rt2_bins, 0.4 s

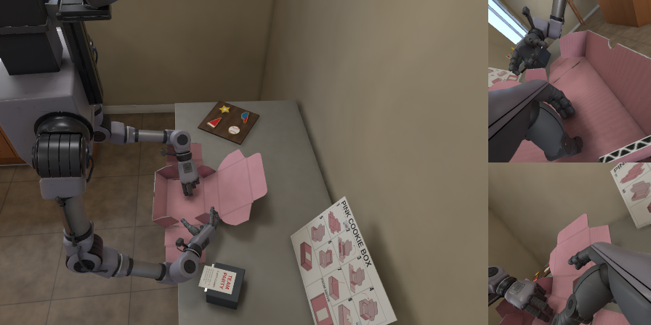R 359 -128 112, -11 96 -24, 99 13 8, 96, tips 15 -12 123, 26 105 125, 5 106 125, -11 40 66, -27 38 60. L 342 75 18, 9 -2 -100, -1 100 -2, 39, tips 14 -19 123, 23 -73 125, 5 -74 125, -11 -40 64, -27 -38 58. Base. Camera 266 -819 1252, 22 61 -76, 97 -24 8

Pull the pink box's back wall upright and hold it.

0 128 132 125 128 129 128 0 128 128 128 128 128 128 128 128 128 128 128 128 128 128 128 128 128 128 128 128 128 161 128 128 128 128 128 128 128 128 128 128 128 126 128 128 127 128 128 128
